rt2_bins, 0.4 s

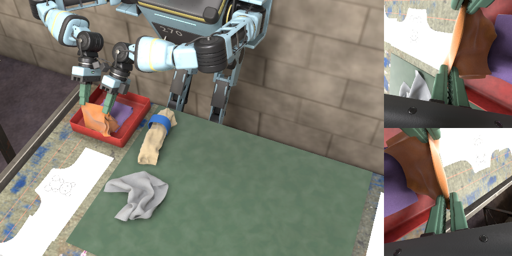R 548 -172 979, 63 12 -77, 77 -2 63, 8. L 548 -78 977, 63 -12 -77, -77 0 -63, 4. Base. Camera 1406 713 2158, -58 -31 -75, -44 90 -3

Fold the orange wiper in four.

0 122 128 115 129 119 128 245 121 129 115 128 119 128 255 128 128 128
